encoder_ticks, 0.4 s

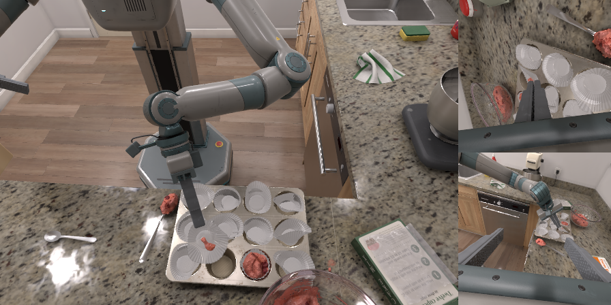R joints 61 32 -34 94 -68 83 -45, 616 -71 318, -11 89 -44, 99 14 4, 128. L joints 57 40 -59 107 -151 95 -16, 730 302 95, 58 26 -77, -70 -31 -64, 1. Torso joints 796. Camera 984 425 693, -60 -9 -80, -9 99 -5
2738,2416,1667,3118,1271,2998,1531,128,2698,2504,1373,3261,325,3131,1870,1,796

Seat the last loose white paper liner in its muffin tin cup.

2738,2416,1667,3119,1271,2998,1531,128,2696,2516,1374,3266,331,3109,1852,0,796
